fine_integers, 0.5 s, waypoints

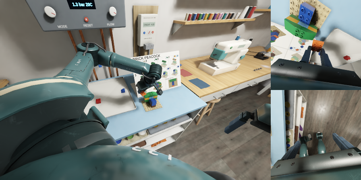R 394 -135 1008, 0 0 -100, 0 -100 0, 110. L 443 328 895, 12 43 -90, -96 27 0, 31. Base. Head 43 42. Camera 91 57 1300, 54 51 -67, 68 -73 0
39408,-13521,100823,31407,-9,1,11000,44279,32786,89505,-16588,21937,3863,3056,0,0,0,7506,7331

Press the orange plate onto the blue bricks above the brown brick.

39403,-13517,100824,31413,-8,1,11000,46719,24526,88108,-13623,23617,3142,0,2,-3,-3,7481,7327
